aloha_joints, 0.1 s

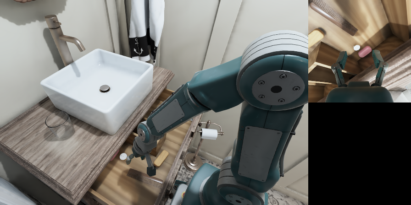R joints -4 7 143 31 17 9, 364 55 184, 25 17 -95, 53 80 28, 52. Camera 159 283 803, 34 -62 -70, -87 -50 2
[-0.069, 0.118, 2.496, 0.547, 0.301, 0.159, 0.74]

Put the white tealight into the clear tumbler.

[-0.103, 0.229, 2.510, 0.506, 0.074, 0.106, 0.74]
